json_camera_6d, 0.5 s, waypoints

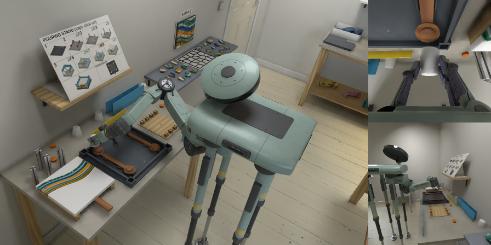R -461 86 1668, -67 26 69, -54 48 -70, 42. Base. Camera 2085, 11 -78 -62
{"arm": {"position": [-0.461, 0.086, 1.668], "rotation": [0.508, 0.842, 0.184, -0.536, 0.476, -0.697], "gripper": 0.042}, "base": [0.000, 0.000, 0.000]}

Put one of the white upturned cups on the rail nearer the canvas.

{"arm": {"position": [-0.444, 0.099, 1.673], "rotation": [0.511, 0.841, 0.180, -0.539, 0.476, -0.695], "gripper": 0.040}, "base": [0.000, 0.000, 0.000]}
